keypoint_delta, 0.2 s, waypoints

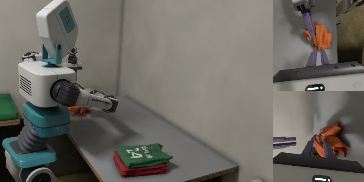R -363 645 1936, -54 44 72, 16 89 -42, 40. L -426 545 1994, 5 99 -10, -85 -1 -53, 16. Base. Camera 725, 2 27 96, 100 -8 0

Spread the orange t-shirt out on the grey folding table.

R500500499 L501520507499500505497500507
